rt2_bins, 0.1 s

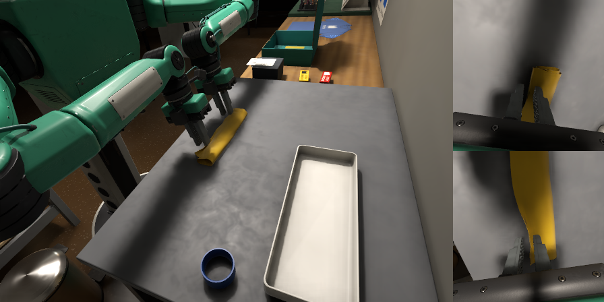R 475 -75 34, 27 1 -96, 96 0 27, 16. L 476 88 30, 27 1 -96, 96 2 27, 16. Camera 767 -495 417, -36 67 -65, 92 39 -10

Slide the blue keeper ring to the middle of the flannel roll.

0 127 128 127 128 128 128 219 127 128 127 128 128 128 218
